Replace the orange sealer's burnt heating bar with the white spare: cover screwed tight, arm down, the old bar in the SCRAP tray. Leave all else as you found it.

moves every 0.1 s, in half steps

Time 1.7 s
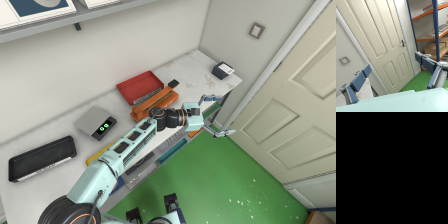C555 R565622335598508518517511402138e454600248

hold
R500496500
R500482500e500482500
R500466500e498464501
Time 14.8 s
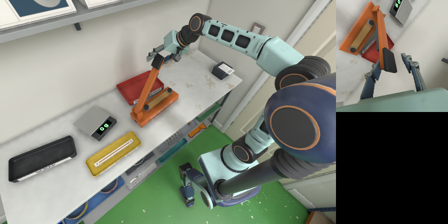C555 R488619409442577527420452465065e587563324

R427454426531456485500
R428462424533456484500
R428470422534454484500
R426478418537452485500
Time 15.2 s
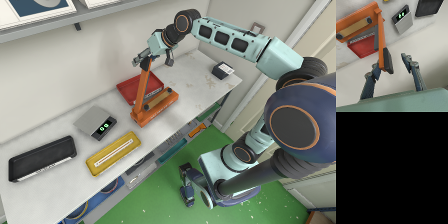C555 R474611393442577527433474431065e585563322

R425488421536452483500
R425496421534452484500
R427502426531454485500
R435508432528462488500
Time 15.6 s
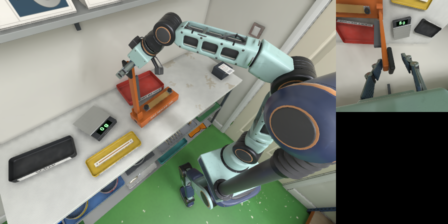C555 R458609376442577527461502408065e580564323

R446510445523470492500
R460510459515478495500
R470508470511484494500
R477508476507488495500
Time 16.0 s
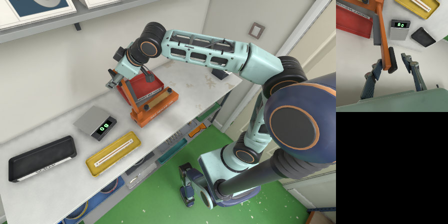C555 R450611367442577527476516404065e575565324

R480508480506490498500
R490504491
hold
hold
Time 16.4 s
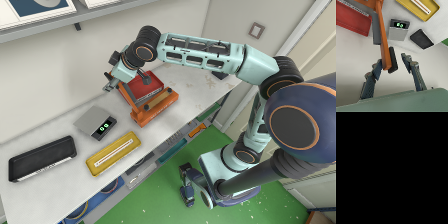C555 R446612363441577527482520404065e573565325

R499500498
hold
Re501502510
hold
Re503502516
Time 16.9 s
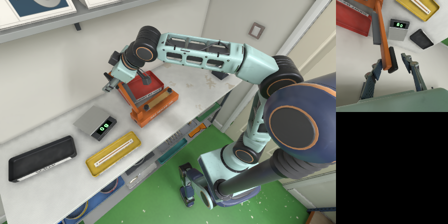C555 R446612363441577527482520404065e574566326

R503498503
R507492513
R515480507
R527466497
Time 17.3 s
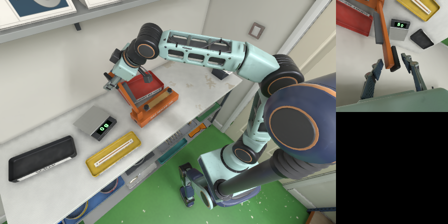C555 R448610365441577526482520404065e575565327

R539450484502500499500
R547438477
R549444483499502498500
R548460491497504497500
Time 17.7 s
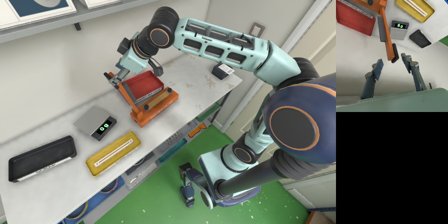C555 R456600361441576527482520404065e582563321

R547486507494510496500
R550518527489518493500
R554546544484524491500
R556560556483530489500
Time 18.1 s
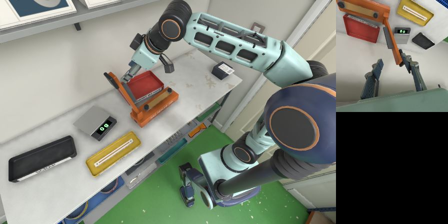C555 R469601366449581528471514405065e586563318

R557570558481532488500
R555578559480534486500
R547584555480536486500
R538590552480538486500
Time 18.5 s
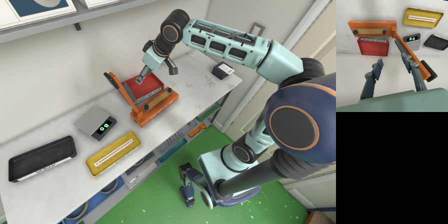C555 R479615378462589527451505413065e584563322

R527592546478536487500
R517598543478536487500
R506600536478538487500
R496602529480536486500
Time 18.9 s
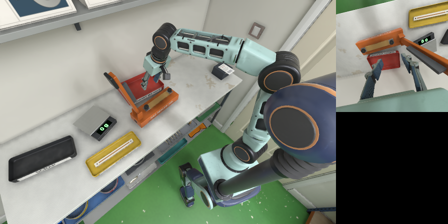C555 R484639388481596519426498432065e576567334

R485606522480536486500e441538574
R476604517481534488500
R473600514481532490500
R472590510484530491500
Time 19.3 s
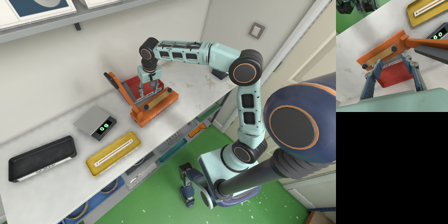C555 R481659392494599509413499451065e562576348

R475576507487524492500
R483552506490516495500
R492528503495510498500
hold
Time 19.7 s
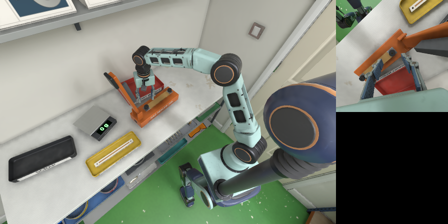C555 R476674393501600500406501467065e553584355

R498502501
hold
R500500500
R499506498500500500479
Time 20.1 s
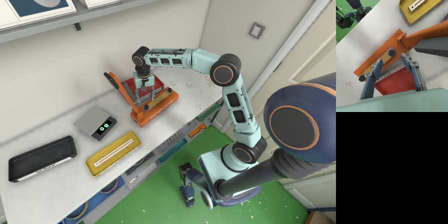C555 R476675394500600500406500467065e553585355

R501518497
R501534497
R499546498
R499552498
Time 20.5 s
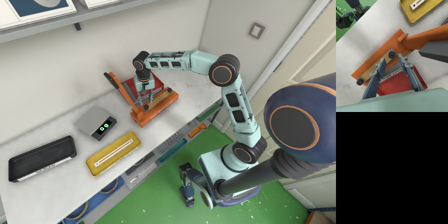C555 R476681393501600500406501467044e552586356

R500552500
R500546500
R500534500
R500520500
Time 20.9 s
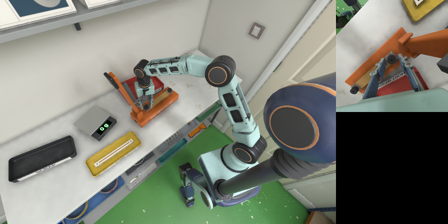C555 R476691393501600500406501467044e550588358

hold
hold
hold
R500500500500498500476
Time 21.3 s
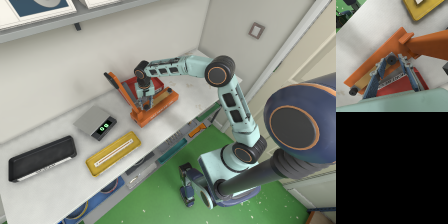C555 R476692393500600500406500467044e550588358

R500500500500494500500
R500500500500482500500
R500498500500464500500
R500498500500436500500
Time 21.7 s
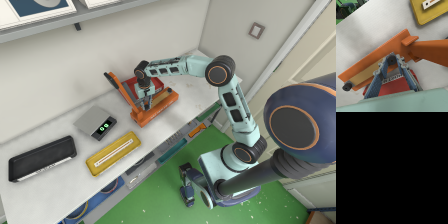C555 R476692393500600500415500448029e550589359

R500498500500410500500
R500498500500400500500
R500498500500398500500
R500498500500398500500e516512528
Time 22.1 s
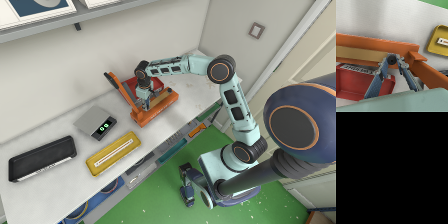C555 R476692393500600500472500404028e553590363

R500498500500398500500
R500498500500396500500
R501498502502396499500
R501498502502396499500
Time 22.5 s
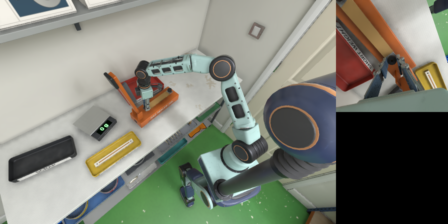C555 R476692393500600500548500412028e556593368

R501498502502400499500
R499498503502398499500
R499498503500398500500e513518525
R499496503500398500500
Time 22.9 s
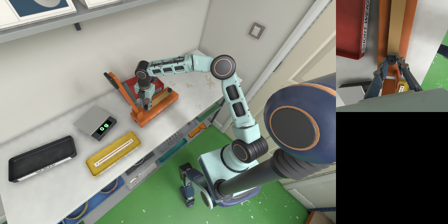C555 R476692392500600500596500471028e558596373

R499496503500398500500
R499496503502398499500
R499496503502396499500e511524524
R499496503500398500500
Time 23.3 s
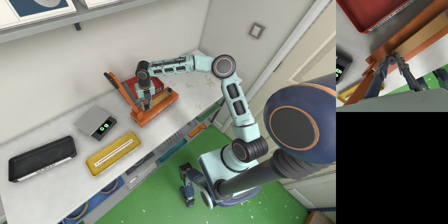C555 R476692392500600500589500547028e561601378

R497496503500406500500
R497496503500442500500
R497496503503480501500
hold
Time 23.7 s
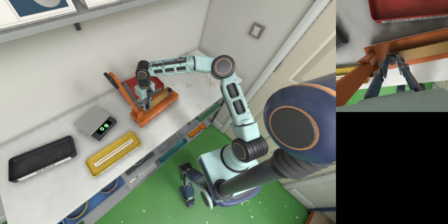C555 R476692392500600500566500575028e561604381

hold
R500500500500500500500
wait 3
R499498503500514500510
R497496503501530502508
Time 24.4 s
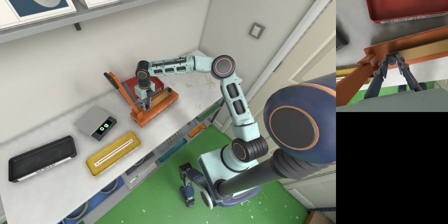C555 R476692393500600500571500570033e561603381

R497496503501562502500
R499500498500594500500
R499500498500608500500
R499500498500608500500
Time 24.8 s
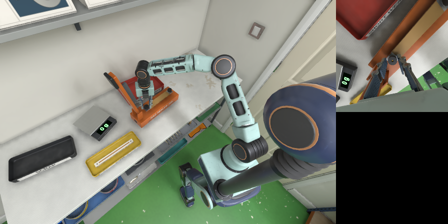C555 R476692393500600500600500509037e560599377

R502500499498610501500e491484482
R500500500498610501500
R500500500500612500500
R499500498500610500500
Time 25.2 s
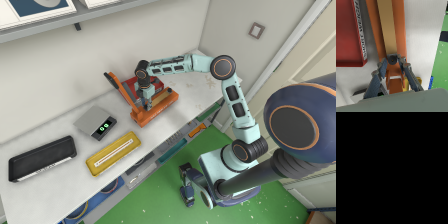C555 R476692393500600500573500432037e557595372

R502500499500610500500
R501500502501610502500
R500500500501608502500
R499500498498610501500
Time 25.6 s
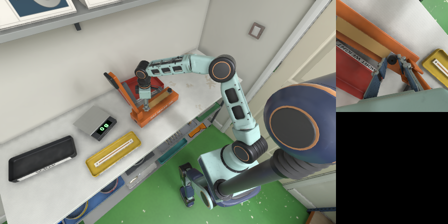C555 R476692393500600500500500400037e554591366

R500500500498610501500e488492483
R500500500500610500500
R500500500500608500500
R499500498498608501500
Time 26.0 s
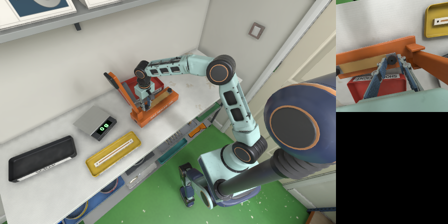C555 R476692393500600500425500433037e551589361

R500500500498608501500
R500500500500600500500
R500500500500562500500
R500500500500522500500
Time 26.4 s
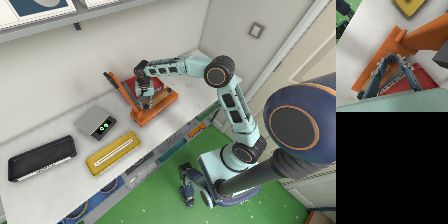C555 R476692393500600500401500486037e549588356

hold
hold
R502500499500488500489
R502500499500470500500
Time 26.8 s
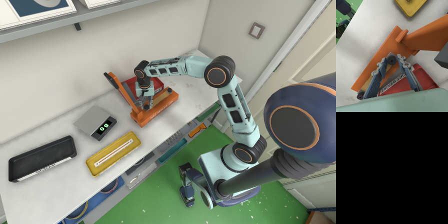C555 R476692393500600500402500481034e549588357

R500500500500436500500
R498500501502406499500
R498500501502394499500e518510527
R498500501500392500500
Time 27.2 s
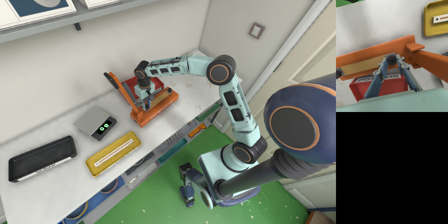C555 R476692393500600500437501423029e552589361

R498500501500390500500
R498500501500388500500
R498500501500390500500
R498500501500390500500
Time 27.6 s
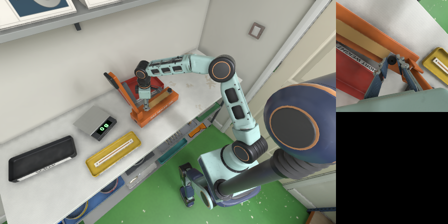C555 R476692393500600500516500401029e554592366

R498500501500392500500
R498500501500392500500
R498500501500390500500
R500500500500388500500
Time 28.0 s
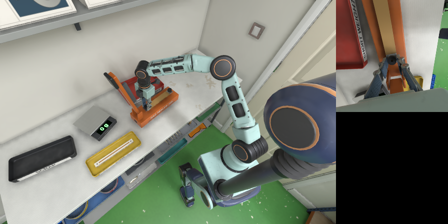C555 R476692393500600500583500445029e557595371

R500500500500390500500e517520530
R498498501500390500500
R499498503500388500500
R499498503500390500500
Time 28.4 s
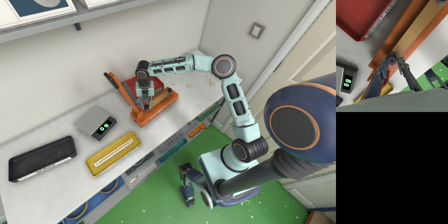C555 R476692393500600500597500525029e560599377

R499498503500390500500
R498498501500400500500
R498498501502438499500
R499498503502478499500
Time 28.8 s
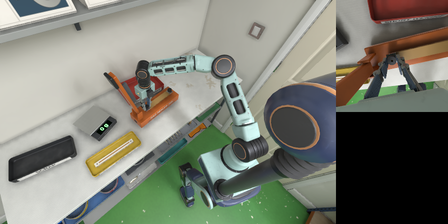C555 R476692393500600500567500575029e561603381

Re504506505
R499498503501500502500
hold
hold
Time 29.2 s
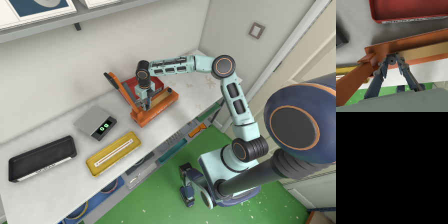C555 R476692393500600500566500575029e562604381

R498498501500514500510
R498498501500530500508
R500498500501562502500
R502502499500594500500
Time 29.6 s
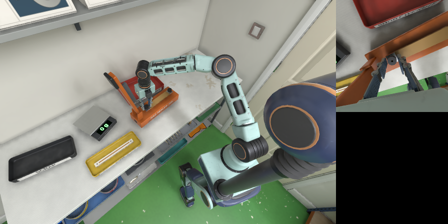C555 R476692393500600500587500549037e561602380

R500500500498608501500
R498500501498610501500
R502500499500610500500
R499500498500610500500
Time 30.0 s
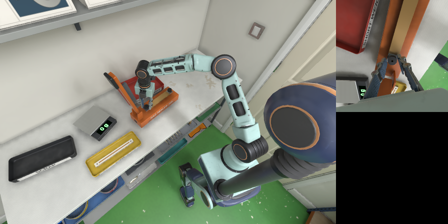C555 R476692393500600500595500468037e559597374

R499500498500612500500e490484478
R500500500500612500500
R502500499500608500500
R500500500500608500500
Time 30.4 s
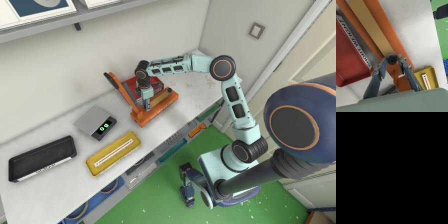C555 R476692393500600500550500413037e556593369

R500500500498610501500
R500500500499608503500
R500500500501610502500
R500500500500612500500
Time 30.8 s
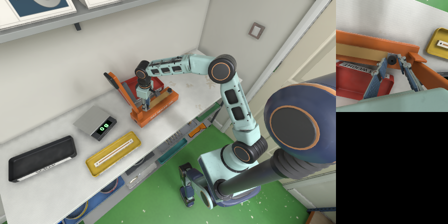C555 R476692393500600500459500409037e553590363

R500500500500610500500
R500500500500608500500e490494482
R502500499498608501500
R500502500498602501500
